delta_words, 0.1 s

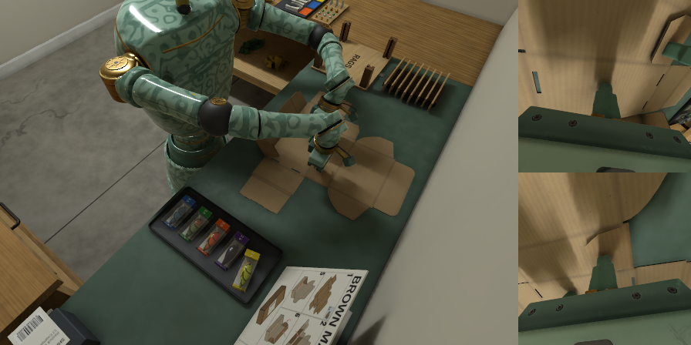R 196 795 565, 6 100 8, -55 10 -83, 0. L 186 801 687, -28 92 -28, -52 -39 -76, 0. Base. Camera 817, 0 82 57, 100 0 0

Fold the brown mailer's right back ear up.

R left 31 up 14 away 30 tipaway 1 open 1 L right 6 up 7 away 6 tipaway 2 tipright 1 open 1 B500500500
